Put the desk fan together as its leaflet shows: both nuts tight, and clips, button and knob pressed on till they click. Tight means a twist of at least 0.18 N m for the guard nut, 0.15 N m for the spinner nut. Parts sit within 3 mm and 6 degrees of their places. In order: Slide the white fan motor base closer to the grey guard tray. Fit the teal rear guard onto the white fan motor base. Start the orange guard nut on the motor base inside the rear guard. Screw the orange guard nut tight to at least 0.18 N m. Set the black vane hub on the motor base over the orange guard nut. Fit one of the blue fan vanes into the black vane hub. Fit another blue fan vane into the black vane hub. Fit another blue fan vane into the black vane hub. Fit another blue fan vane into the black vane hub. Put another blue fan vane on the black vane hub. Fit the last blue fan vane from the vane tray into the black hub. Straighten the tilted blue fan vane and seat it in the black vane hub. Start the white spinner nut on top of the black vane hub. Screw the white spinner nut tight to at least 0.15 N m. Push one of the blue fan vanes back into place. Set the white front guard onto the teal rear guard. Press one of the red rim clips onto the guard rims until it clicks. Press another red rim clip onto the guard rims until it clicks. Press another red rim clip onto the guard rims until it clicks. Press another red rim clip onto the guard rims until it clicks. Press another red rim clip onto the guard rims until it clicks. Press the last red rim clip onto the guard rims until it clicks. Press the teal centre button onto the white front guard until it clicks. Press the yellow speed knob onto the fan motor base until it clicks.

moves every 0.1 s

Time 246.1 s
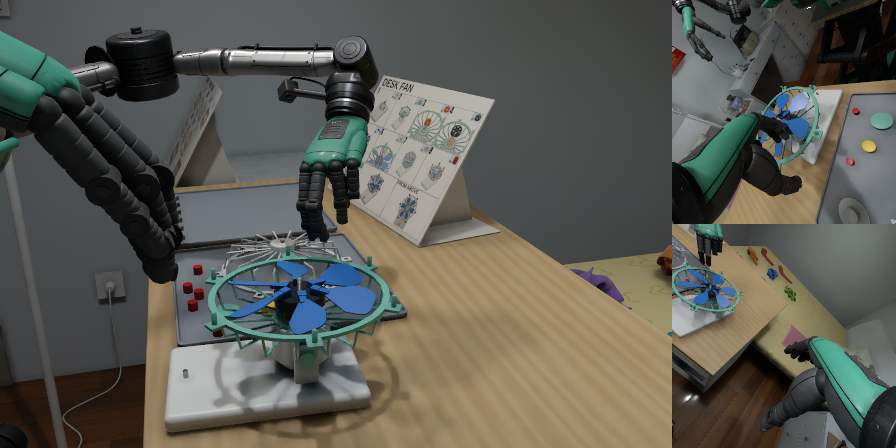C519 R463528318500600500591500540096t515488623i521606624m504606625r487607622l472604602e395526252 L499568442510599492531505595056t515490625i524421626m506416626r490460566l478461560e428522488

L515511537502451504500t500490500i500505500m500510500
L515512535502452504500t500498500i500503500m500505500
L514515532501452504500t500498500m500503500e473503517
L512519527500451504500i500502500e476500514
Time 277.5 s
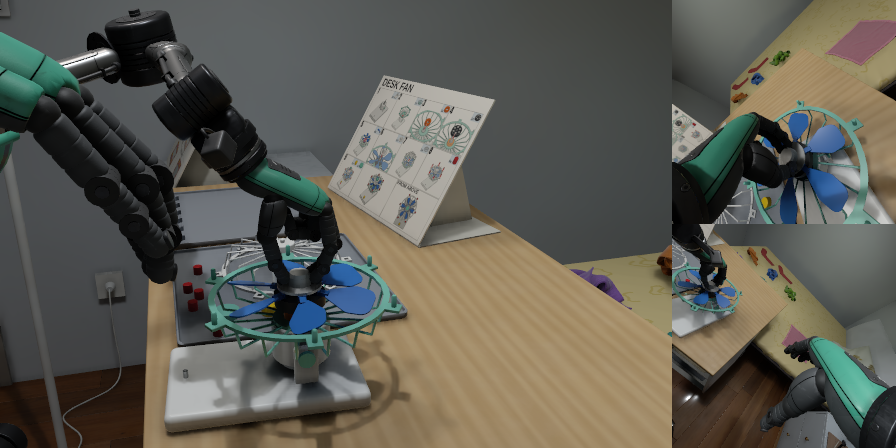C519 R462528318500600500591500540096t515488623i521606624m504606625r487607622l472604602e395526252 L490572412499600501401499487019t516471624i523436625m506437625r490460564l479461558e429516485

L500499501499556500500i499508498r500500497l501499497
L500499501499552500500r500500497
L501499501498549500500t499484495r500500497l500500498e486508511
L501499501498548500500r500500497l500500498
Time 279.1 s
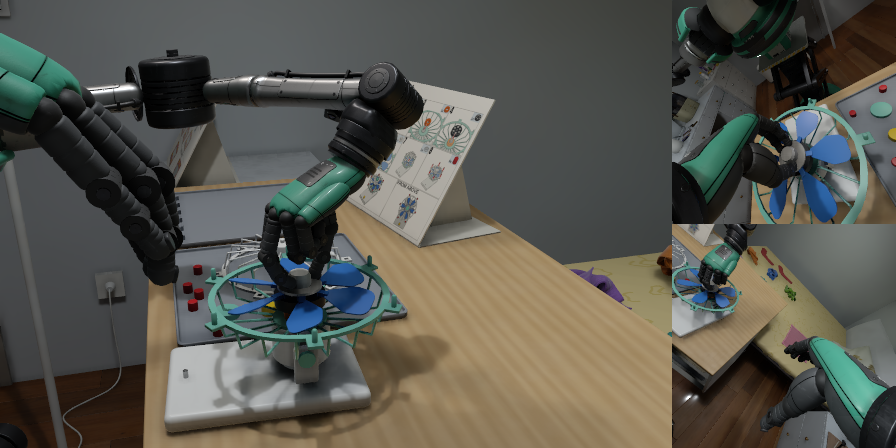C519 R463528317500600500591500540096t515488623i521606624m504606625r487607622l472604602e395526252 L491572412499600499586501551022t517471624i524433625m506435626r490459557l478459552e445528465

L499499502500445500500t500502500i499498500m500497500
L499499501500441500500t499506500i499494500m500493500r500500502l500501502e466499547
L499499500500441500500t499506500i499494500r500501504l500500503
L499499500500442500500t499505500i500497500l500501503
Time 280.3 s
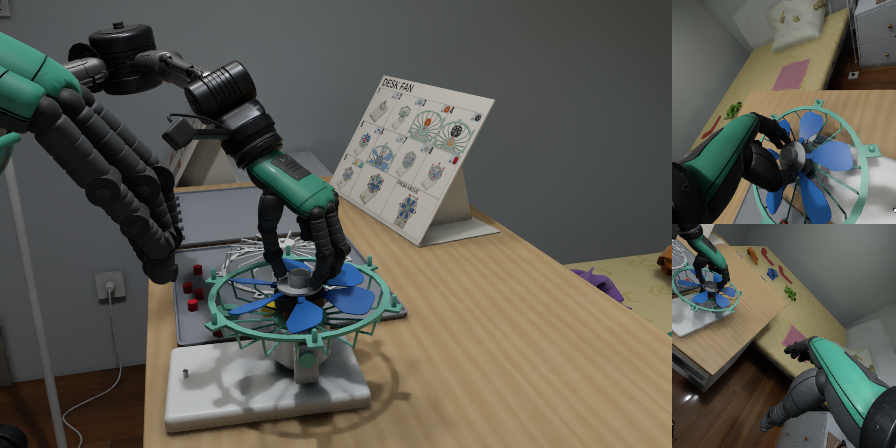C519 R463528318500600500591500540096t515488623i521606624m504606625r487607622l472604602e396526252 L490572412500600499410500543035t515478624i524428625m506428626r490460566l478462559e421519493

L500499499501444500500
L500499499501442499500
L501500499502442499500t500498500i500503500m501503500e538488457
L500500499502442500500t500496500i500505500m501506500
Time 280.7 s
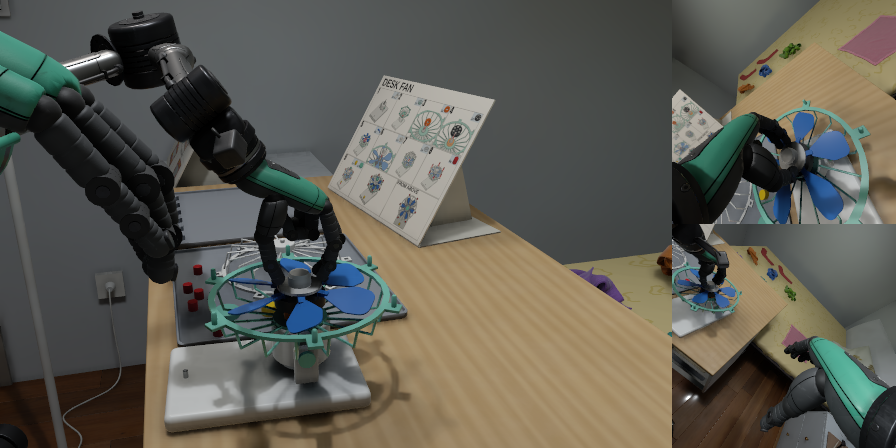C519 R463528318500600500591500540096t515488623i521606624m504606625r487607622l472604602e396526252 L490572412500600499406499466035t515478624i524428625m506428626r490460566l478462559e434515480

L499499498502445501500e530486452
L499500498502464501500t499496500i500505500m500506500
Lt499497500i500505500m500506500e506492486
Lt500497500i500505500m500506500
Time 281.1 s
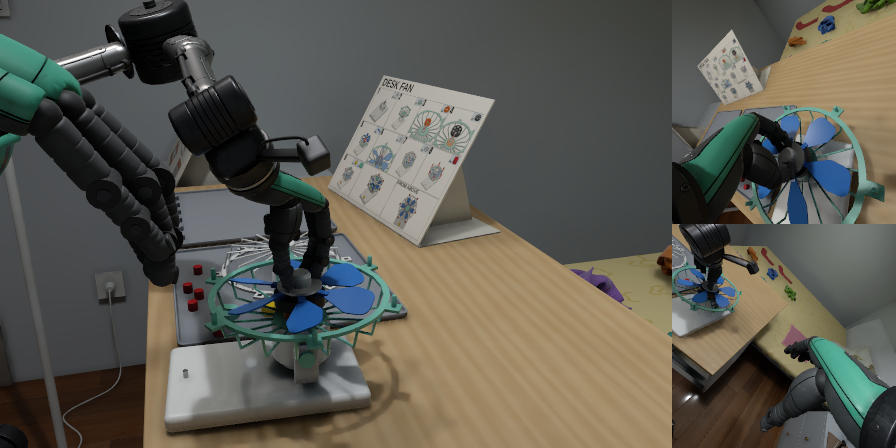C519 R463528317500600500591500540096t515488623i521606624m504606625r487607622l472604602e396526252 L490572411499600501444500417023t515473624i524435625m507435626r490460566l478462559e442512467

L499499501500500500500t500496500i500505500m500501499
Lt500501500i500505500
L499500500500504500500t500496499i500502499m499505498
L499500500500523500500t500491498i499503499m499508498r500500497l501499498
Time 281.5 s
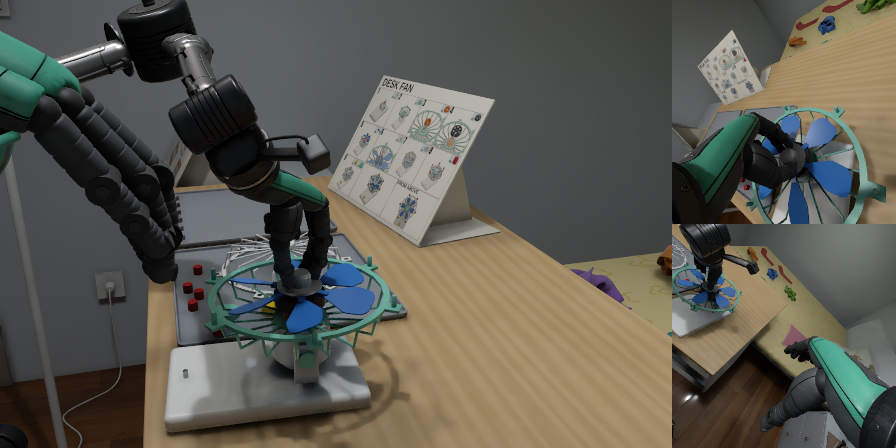C519 R463528317500600500591500540096t515488623i521606624m504606625r487607622l472604602e396526252 L490572412499600501443500418021t515473624i524438626m507436625r490460566l478462559e441511467

L498500500500544500500t501487497i499505498m499509498e477500535
L498499500499556500500t500486496i499506498m500508497r500500497l501499497
L498499501499559500500t500485496i499507498m500508497r500500497
L499500501499559500500t499484495i498508497m500510496l501500498e463515542
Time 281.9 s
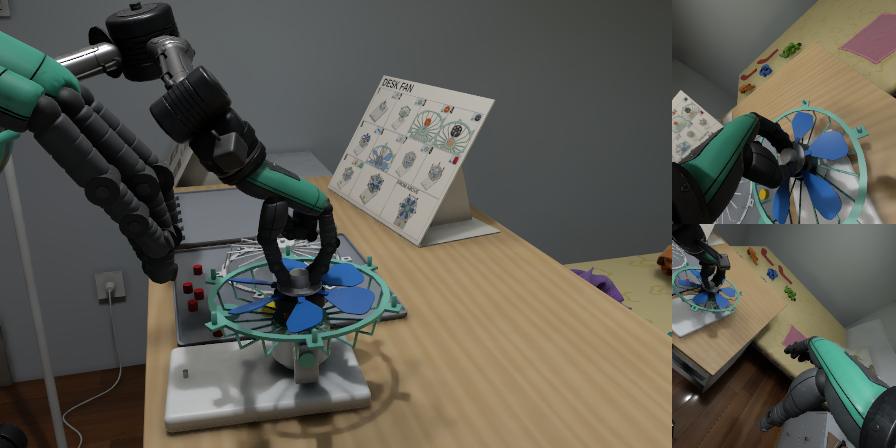C519 R463528318500600500591500540096t515488623i521606624m504606625r487607622l472604602e395526252 L490572411499600500403499476019t517471624i524438625m506437626r490460563l479460556e431514483

L499499501500558500500r500500497l500500498
L499499501499554499500r500500497l500500498
L500499502499549499500l500500498e481511516
L500499502499547500500r500499497l500499498
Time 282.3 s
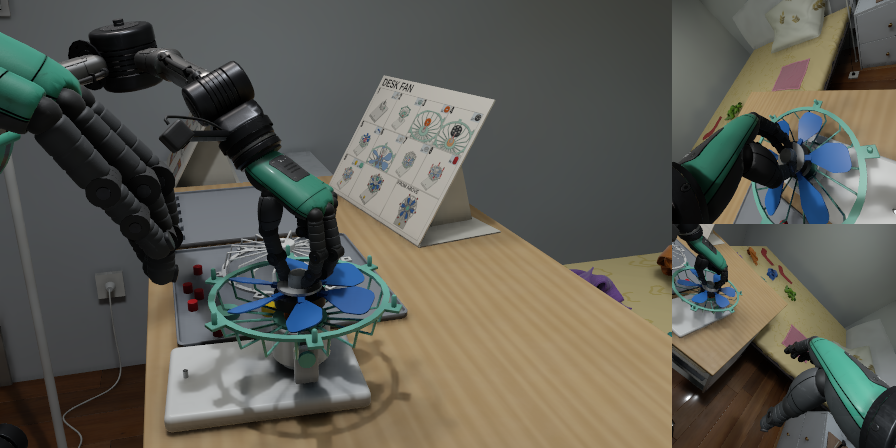C519 R463528318500600500591500540096t515488623i521606624m504606625r487607622l472604602e395526252 L489572411501600500414500550018t516471624i523438625m506437626r490460559l479460554e420519493

L500499502499547500500
L501499501499547500500
L501499501499550501500t498486496r500499498l500499499
L501499501499554501500
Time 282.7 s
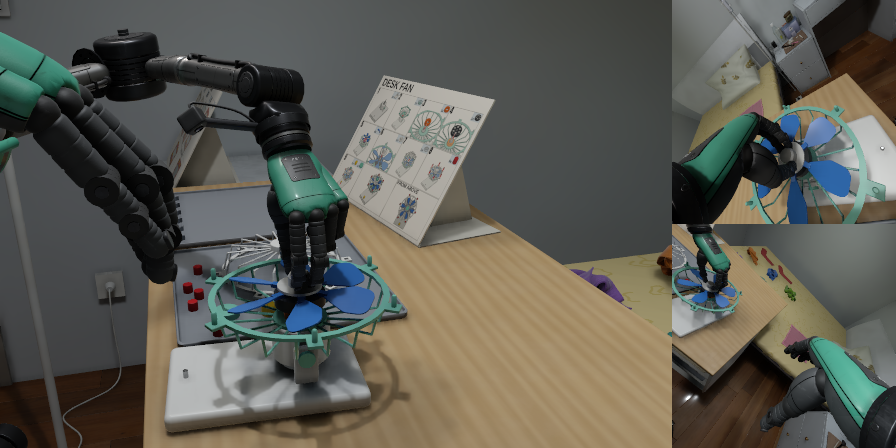C519 R462528318500600500591500540096t515488623i521606624m504606625r487607622l472604602e395526252 L490572412501600500464500593018t516471624i523438625m506437626r490459557l478459552e423523492

L502499501499557501500
L502499501499558501500r500498499
L502499500499559501500
L502499500499559501500t498488497i499507498m500508497r500499500e537502454
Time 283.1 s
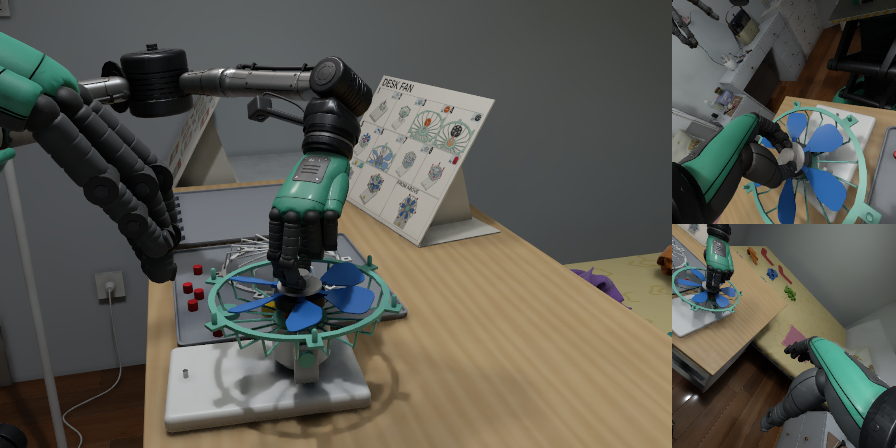C519 R462528318500600500591500540096t515488623i521606624m504606625r487607622l472604602e395526252 L490572412501600499544500590018t516471624i523438625m506437626r490457556l478459551e437528479

L502499499500559501500t499495499i500503499m500503499r500501500
L501499499500553501500t500501500i500499500m500499500
L501499499500517501500i500499500r500501500e507499485
L500499500501473500500t499502500i499499500m500498500
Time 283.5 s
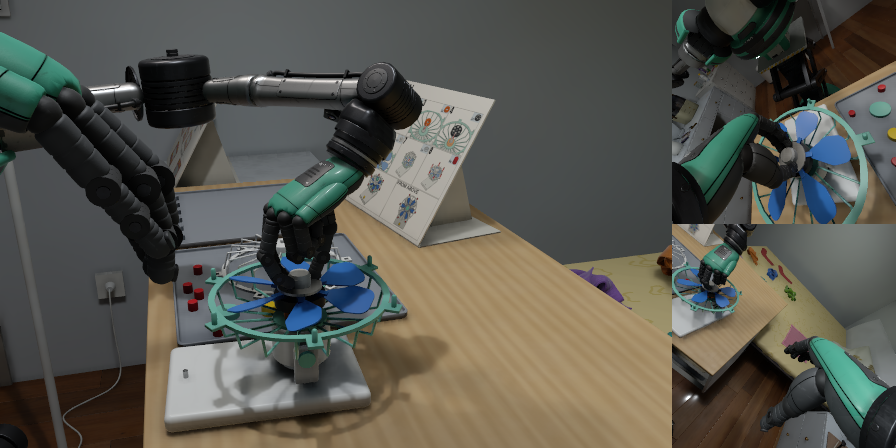C519 R463528317500600500591500540096t515488623i521606624m504606625r487607622l472604602e396526252 L490572412500600499588501548022t517473624i524435625m506436626r490458556l478459551e446528465

L499499502501448500500t499502500i499498500e474499542
L499499501500442500500t500505500i499495500m500494500r500500501l500500501
L500499500499441500500t499505500i500493500m500492499r500501504
L500499500499441500500r500501503l501502505e461494540
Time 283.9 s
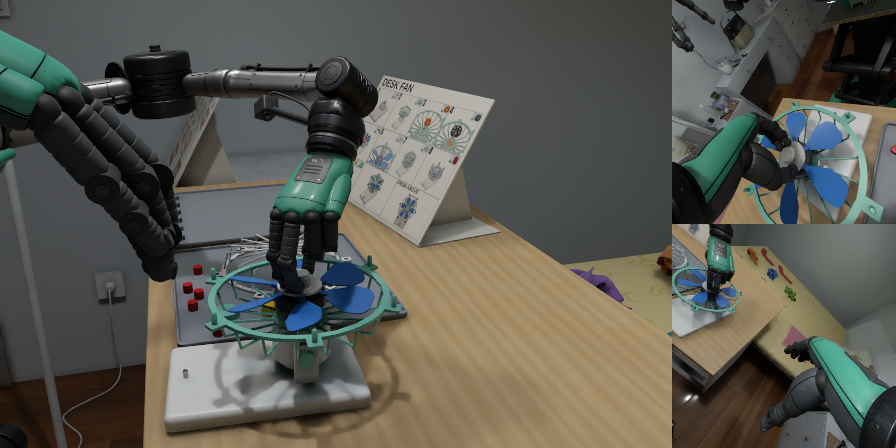C519 R463528318500600500591500540096t515488623i521606624m504606625r487607622l472604602e395526252 L490572412500600500529500596031t516476624i523430626m506430626r490458557l478459552e434528482

L499499500499443499500m500497499r500501506l500501503
L498498500500445499500i501500500m500501500l501503504
L498499499499448499500i500501500m500501500r500500504l501502503
L499499499499451499500m500501500l501501503
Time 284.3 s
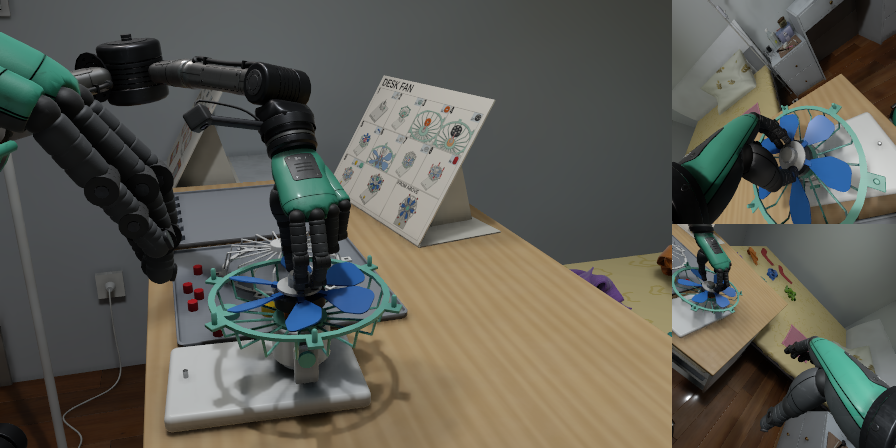C519 R462528318500600500591500540096t515488623i521606624m504606625r487607622l472604602e395526252 L490572412501600500453500588035t515478624i524428626m506428625r490460563l479462557e421524493

L499500499500453499500r500500502e491487504
L500499499500453500500r500500502
L500499499500453499500l500499501e510495492
L500500499500450499500
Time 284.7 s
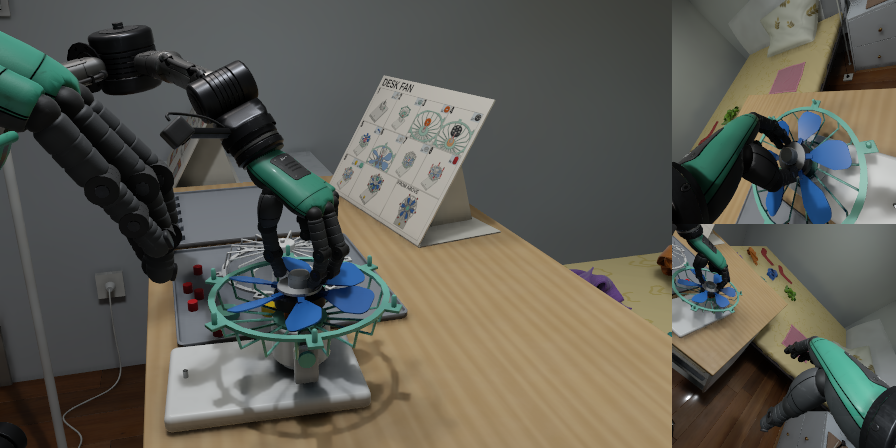C519 R462528317500600500592500540096t515488623i521606624m504606625r487607622l472604602e395525252 L489572412500600499408501540035t515478624i523428626m506428625r491460566l479461559e421520493

L500500499501445500500
L501499499501442500500
L501499499501441500500i500502500m500501500e538484459
L500499499502441500500t500496500i500506500m500505500
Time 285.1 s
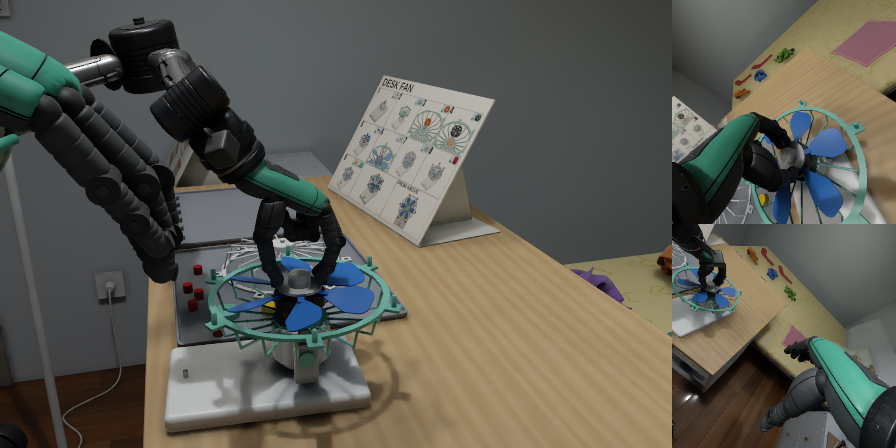C519 R463528318500600500591500540096t515488623i521606624m504606625r487607622l472604602e395526252 L489572411500600498408499462035t515478624i523429626m506428625r491459566l479461559e433517481

L500499499502442500500e532484451
L500499499502458500500t500496500i500506500m500505500e520483462
L499498500502481500500t499496500i500506500m500505500
Li500506500m500505500
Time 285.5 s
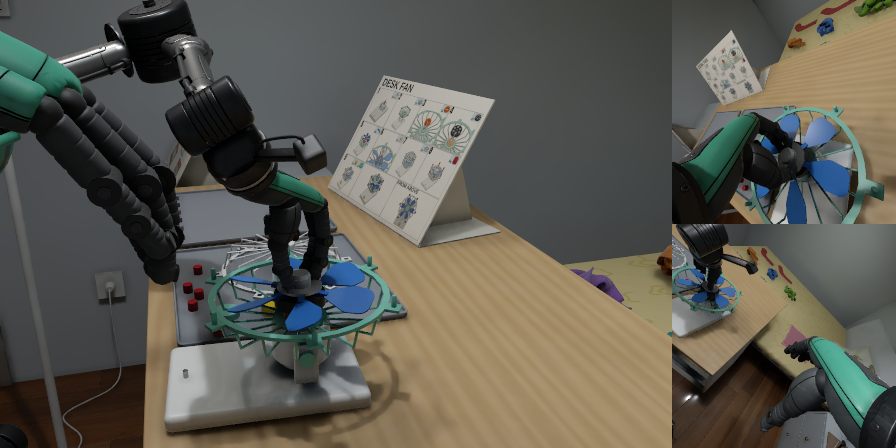C519 R463528317500600500591500540096t515488623i521606624m504606625r487607622l472604602e396526252 L490572411500600500444500417024t515474624i524435626m506433626r491459566l479461559e441511467

Lt500496500i500501499m500500499
Lt500496500m500499499
L499500500500508501500t501494498i499506498m500504498
L500500500500519501500t501484495i498513497m499511497r499500498l500500498
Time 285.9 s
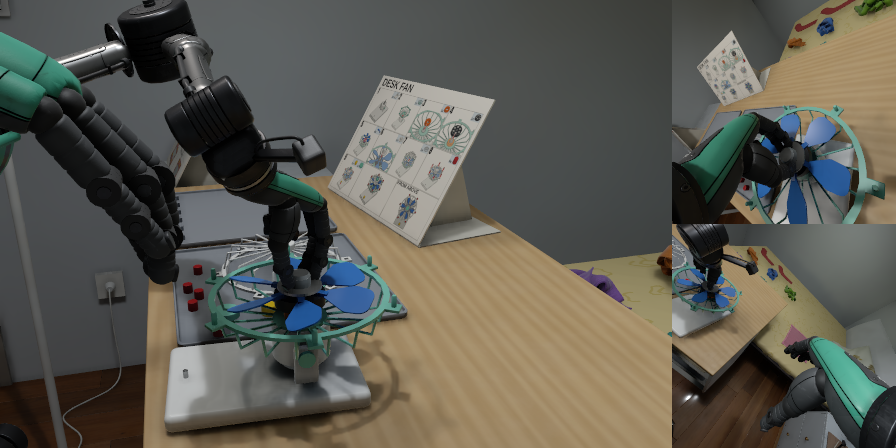C519 R463528317500600500591500540096t515488623i521606624m504606625r487607622l472604602e395526252 L490572411500600500441500419021t515471624i524435625m506434625r491459566l479461559e441511467

L500499501500527501500t502476491i497518495m499515495r500500497
L500499501500529500500t501480493i498514496m500511496l501500497
L499499500500529500500t501479493r500500497e484501523
L499499500500529500500t502476491i498514495m500510496r500500497l501499498
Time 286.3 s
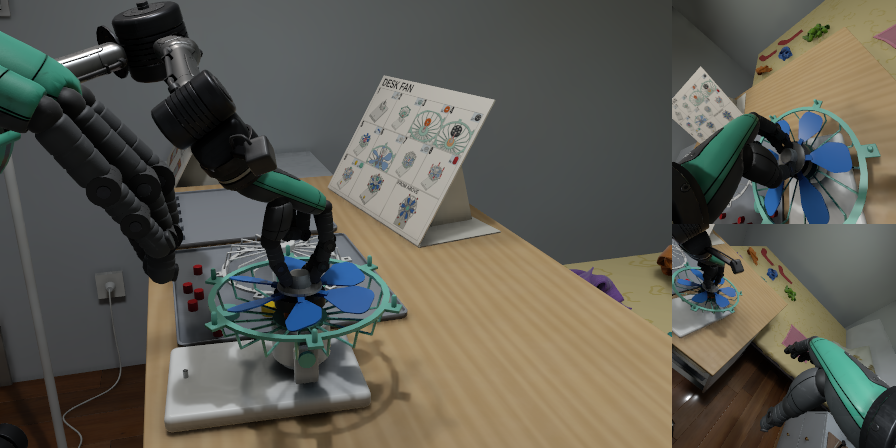C519 R463528318500600500591500540096t515488623i521606624m504606625r487607622l472604602e395526252 L490572412499600501417500444018t515471624i524439626m506437625r490460563l479461557e436512476

L499499500500529500500t501480493i497512496m500509497l500500498
L500499501499529500500r500500497l500500498
L500499501499529500500i497512496l500500498e481506521
L500500501499529500500t501478492i498513495m500511495r500499497l500499498
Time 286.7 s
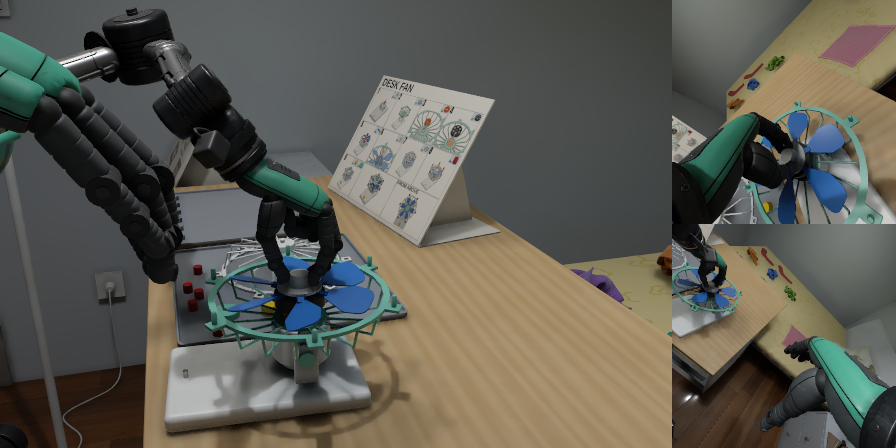C519 R463528318500600500591500540096t515488623i521606624m504606625r487607622l472604602e395526252 L490572412500600501401500488018t516471624i524438626m506437625r490460559l479460554e429515485

L500500501499529500500t502474491i498515495m499512495l500499498
L500499501499529500500t502471489i497516494m499513494
L500499501499529500500t502471488r499499498l500499499
L500499501500528500500l500499499e488506510
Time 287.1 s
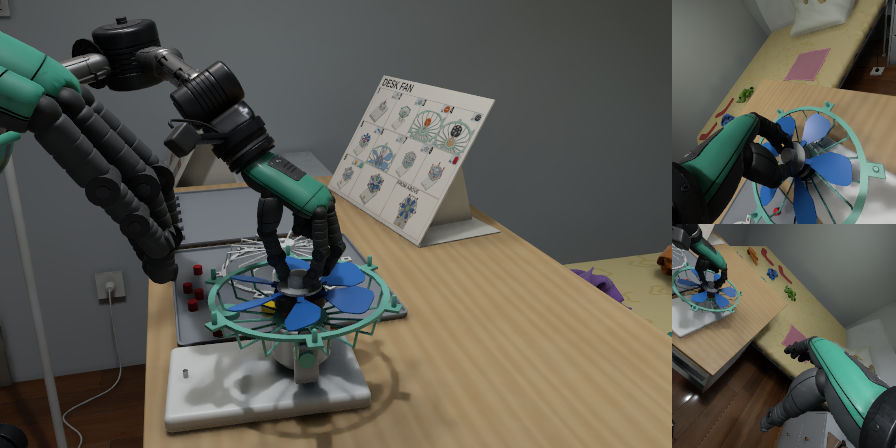C519 R463528318500600500591500540096t515488623i521606624m504606625r487607622l472604602e395526252 L490572412500600500405500530017t516470624i525439626m506438625r490459557l479459552e422519492

L500499501500528500500
L501499501499529500500
L501500501499529500500
L501500501499529501500e500504501
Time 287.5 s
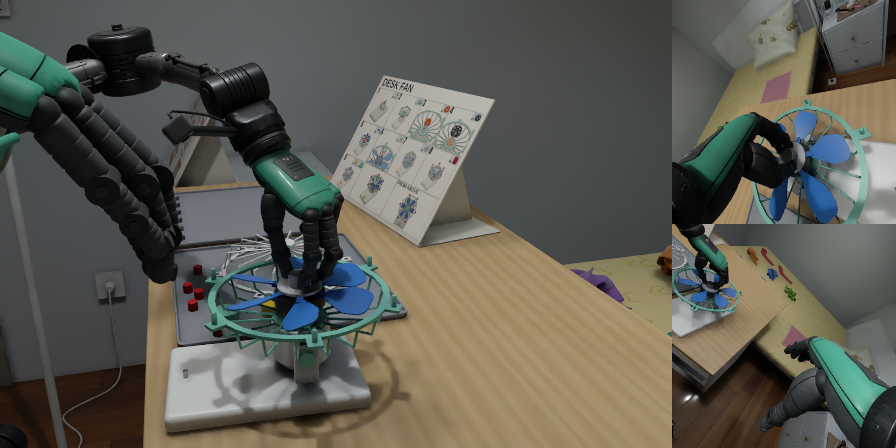C519 R463528318500600500591500540096t515488623i521606624m504606625r487607622l472604602e395526252 L490572412501600500421501562017t517470624i525438626m505438625r490458556l478458551e419521494

L500499500499529501500
L500499500499529501500t498472489i496518493r500499499
L500499500500524500500
L500499500500517500500
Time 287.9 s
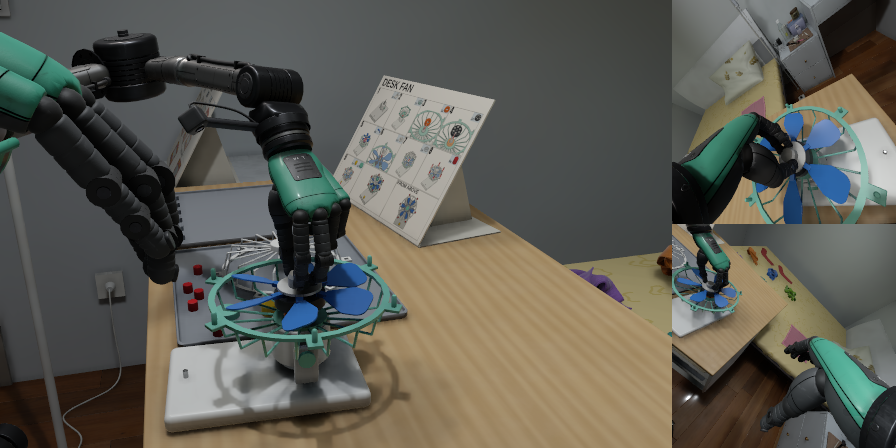C519 R463528318500600500591500540096t515488623i521606624m504606625r487607622l472604602e395526252 L490572412501600499455501589017t520470624i523437626m505438624r490458556l478458551e422523493

L500499500500512500500t495472488i498518493m500511495r500499500
L500499500500497500500
Lt493472488
hold
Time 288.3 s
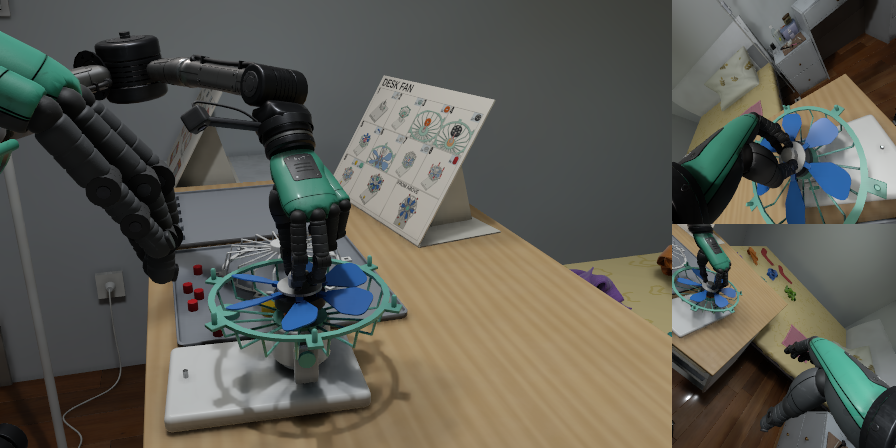C519 R463528318500600500591500540096t515488623i521606624m504606625r487607622l472604602e395526252 L490572412501600500457501590016t519469624i524438626m505438624r490457556l478458551e422523493

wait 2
Lt496482494i498511496m500508497
Lt499496499i499503499m500502499
Lt500501500i500499500m500499500
Lt500501500i500499500m500499500
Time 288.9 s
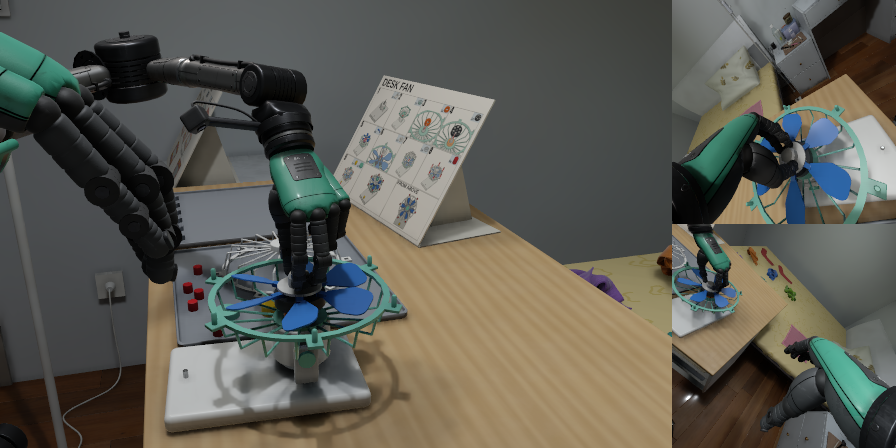C519 R463528318500600500591500540096t515488623i521606624m504606625r487607622l472604602e395526252 L490572412501600500457501590019t519471624i525437626m505437625r490457556l478458551e422523493

Lt499501500i500498500m500498500
Lt499502500i500498500m500497500
L499500500t498506500i500492500m500493500r500501502l500501501
Lt497508500i499492499m501494500r500500504l501503503
Lt497505500i499494499m501495500r500501504l500502505
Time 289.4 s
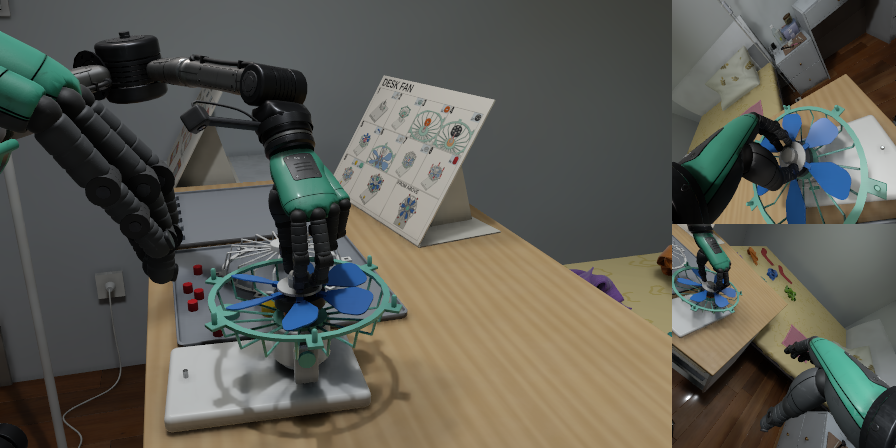C519 R463528318500600500591500540096t515488623i521606624m504606625r487607622l472604602e395526252 L490572412501600499457501590029t518475624i525431626m505432625r490457557l478459552e422523493

Lr500502506l500501503
Lr500502505l500500502
Lt499499500r500500503l501500502
Li500501500r500500502
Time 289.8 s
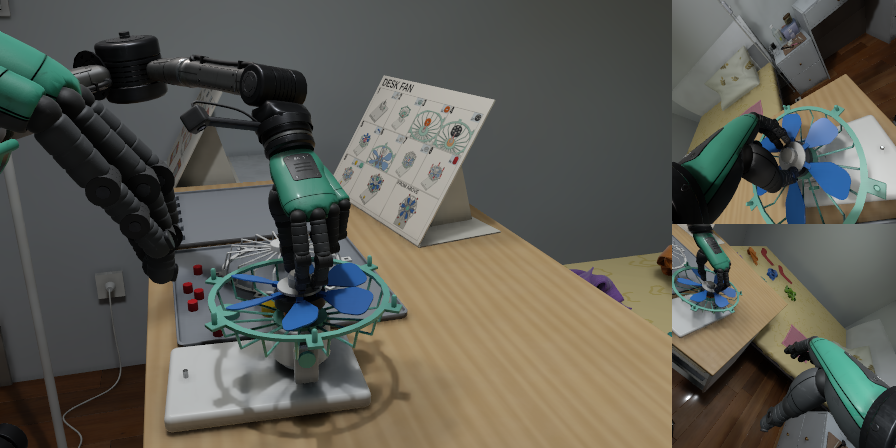C519 R463528318500600500591500540096t515488623i521606624m504606625r487607622l472604602e395526252 L490572412501600499457501590036t515479624i524427625m506428625r490459563l478461556e422523493

Lr500500502
Ll500500502
Lt500497500i500502500m500503500l500500503
Lt500496500i500504500m500504500l500500502
Lt500496500
Lt500496500i500504500m500504500
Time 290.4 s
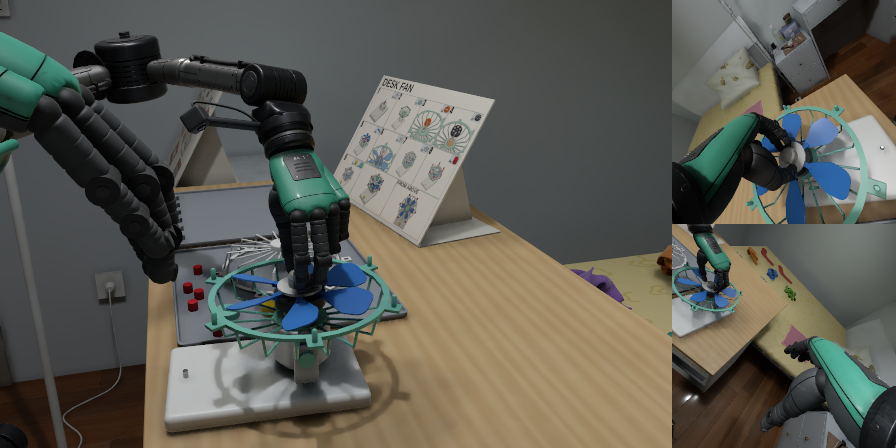C519 R463528318500600500591500540096t515488623i521606624m504606625r487607622l472604602e395526252 L490572412501600499457501590029t515475624i524431625m506431625r490459566l479461559e422523493

Lt500497500i500504500m500504500
Lt500497500i500504500m500504500
Lt500496500i500504500m500504500
Lt500501500i500504500m500504500
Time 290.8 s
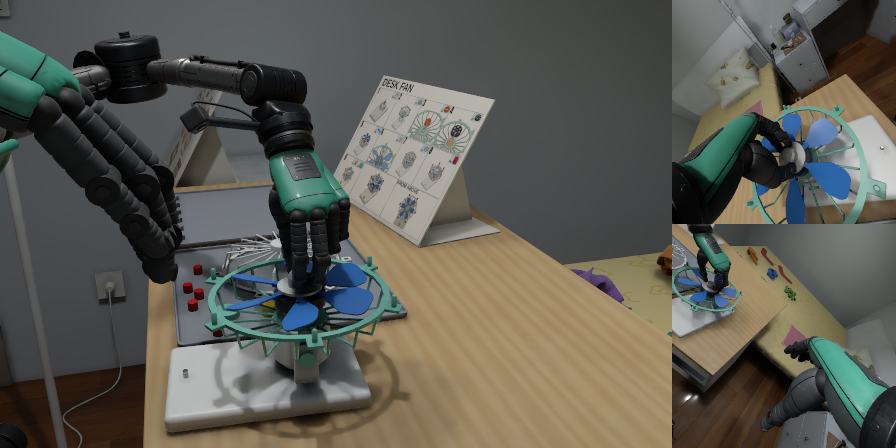C519 R463528318500600500591500540096t515488623i521606624m504606625r487607622l472604602e395526252 L490572412501600499457501590022t515473624i524436625m506436625r490459566l479461559e422523493

Lt500494498i499502499m500502499
Lt502482494i498507497m500507496r500500498l500500498
Lt503470489i498512495m500512494r500500497l501500497
Lt503470489i498513496m500513495
Lt502473490r500500497l501499497
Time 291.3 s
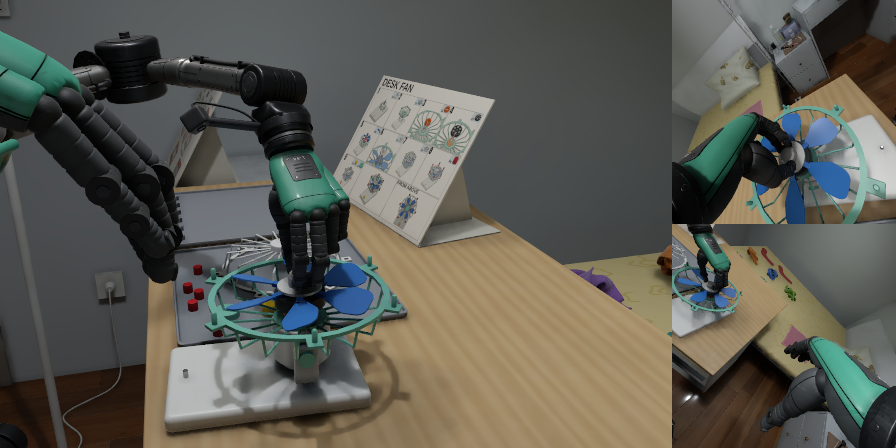C519 R463528318500600500591500540096t515488623i521606624m504606625r487607622l472604602e395526252 L490572412501600500457501590018t516470624i524436625m506437625r490459563l479461557e422524493

Lt501481494i499509498m499509497r500500497
Lm499509496l500500498
Lr500500497l500500498
Ll500500498
L500500500500504500500
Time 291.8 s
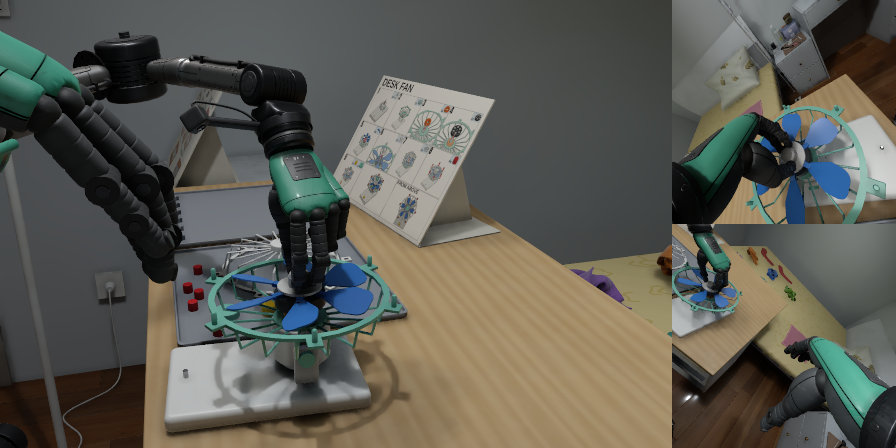C519 R463528318500600500591500540096t515488623i521606624m504606625r487607622l472604602e395526252 L490572412501600500457501590018t516470624i524437625m506437625r490459559l479460553e422523493

L501499500499514499500i498509497r500499498l500499498
L501499500499524499500
L501500499499528500500t500480493i498510497r500499498
L500500499500529500500t499477492i498512496m500510496l500499499e518502486
